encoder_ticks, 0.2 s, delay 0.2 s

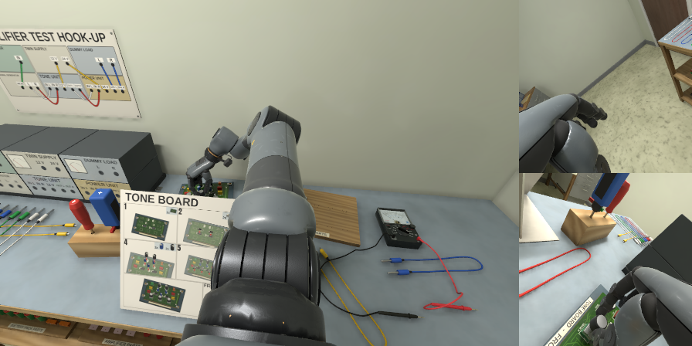R joints -1 100 -59 55 9 57 70, 359 -710 61, 2 2 -100, 92 38 3, 6, tips 17 30 123, 25 60 124, 6 45 63, -14 43 56. L joints 55 74 -22 121 72 -96 51, 556 242 384, 0 0 -100, -100 0 0, 96, tips 17 13 122, 29 -106 123, 6 -107 125, -18 -107 121. Torso joints 687. Base. Head -83 35. Camera 61 -87 608, 10 -81 -58, -99 -12 0
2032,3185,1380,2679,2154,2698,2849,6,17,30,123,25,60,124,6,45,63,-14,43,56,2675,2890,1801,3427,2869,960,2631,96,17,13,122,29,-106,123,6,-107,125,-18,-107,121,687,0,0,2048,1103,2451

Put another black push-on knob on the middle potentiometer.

2045,3163,1376,2656,2139,2701,2852,0,20,39,121,24,51,121,6,45,63,-14,43,56,2680,2886,1796,3426,2867,958,2632,96,17,13,122,29,-106,123,6,-107,125,-18,-107,121,687,0,0,2048,1104,2452
